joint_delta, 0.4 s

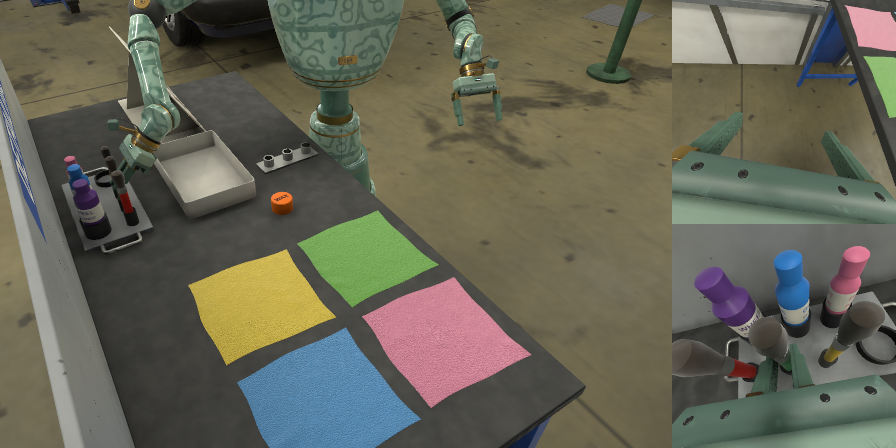R joints 28 72 -66 77 39 -64 134, 359 -680 99, 22 -68 -71, -96 -29 -2, 17. L joints -17 38 -4 126 37 -73 48, 382 328 158, 64 0 -77, 0 -100 0, 110. Torso joints 482. Base. Camera 1547 -421 885, -73 20 -65, 26 96 0

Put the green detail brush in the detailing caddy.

R498489500483493509497496 L502499498500499497501500
